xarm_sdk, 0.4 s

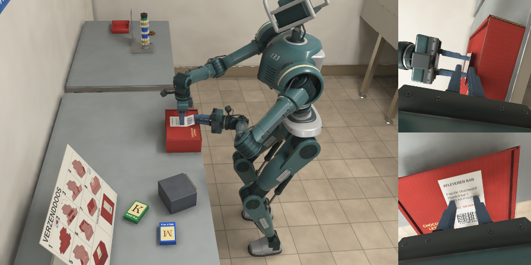R 501 33 882, 0 0 -100, 0 -100 0, 36. L 431 36 889, 94 -32 -6, -6 1 -100, 14. Base. Camera 598 1548 1985, -9 -79 -61, -100 8 4
right.set_servo_cartesian([500.5, 33.2, 882.4, 179.9, -0.1, -0.1])
right.set_gripper_position(278)
left.set_servo_cartesian([431.3, 36.3, 889.4, -93.6, -0.5, -108.8])
left.set_gripper_position(112)
base.move(0.0, 0.0, 0.0)

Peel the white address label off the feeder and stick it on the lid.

right.set_servo_cartesian([500.9, 32.8, 876.6, 179.6, 0.4, -0.1])
left.set_servo_cartesian([410.3, 53.9, 892.4, -93.6, -0.5, -108.8])
left.set_gripper_position(421)
base.move(0.2, 0.1, 0.0)
